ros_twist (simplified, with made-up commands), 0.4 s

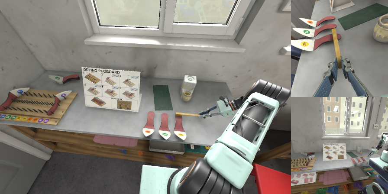R 490 -200 43, -2 76 -65, 100 -1 -4, 13. Base. Head 6 49. Camera -2 143 757, 66 7 -75, 10 -99 0

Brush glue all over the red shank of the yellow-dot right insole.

twist: {linear: {x: -0.142, y: 0.007, z: -0.008}, angular: {x: -0.01, y: -0.53, z: 0.00}}
gripper: {position: 0.009}
cmd_vel: {linear: {x: 0.000, y: 0.000}, angular: {z: 0.000}}
head: {pan: 0.00, tilt: 0.00}
